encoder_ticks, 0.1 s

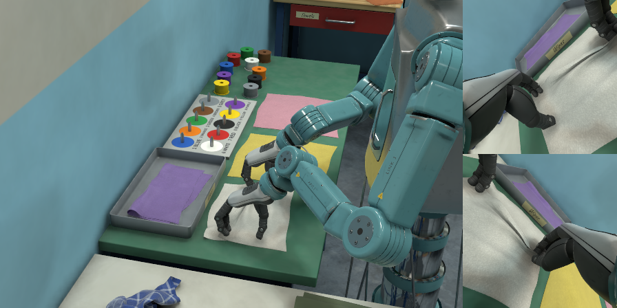R joints 19 13 -57 103 -15 -83 61, 397 -49 14, 3 -4 -100, 100 -5 3, 0, tips 16 43 122, 21 58 125, 4 57 125. L joints 20 31 -55 111 -2 -74 58, 405 138 15, 2 4 -100, -100 4 -2, 58, tips 15 -10 124, 21 -83 125, 4 -83 125. Torso joints 389. Base. Camera 229 1361 917, 15 -86 -49, -98 -18 2
2263,2199,1398,3225,1876,1106,2740,0,16,43,122,21,58,125,4,57,125,2277,2405,1421,3316,2025,1204,2710,58,15,-10,124,21,-83,125,4,-83,125,389,0,0,2048

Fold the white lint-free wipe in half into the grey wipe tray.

2262,2199,1397,3218,1877,1109,2740,1,16,53,118,20,48,121,4,54,123,2280,2404,1421,3311,2035,1200,2705,60,15,-10,125,22,-86,125,4,-85,126,389,0,0,2048
